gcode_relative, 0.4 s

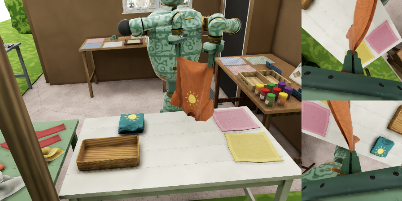R 345 -27 1305, 6 5 -100, 56 -83 -1, 2. L 544 108 1305, -6 -4 -100, -58 82 0, 3. Base. Camera 1668 -267 1736, -88 4 -48, 7 100 -5

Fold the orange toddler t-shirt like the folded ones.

T1 G91 G1 X0.0 Y0.0 Z0.0 A0.0 B0.0 C0.0 S0.0
T2 G91 G1 X0.0 Y0.0 Z0.0 A0.0 B0.0 C0.0 S0.0
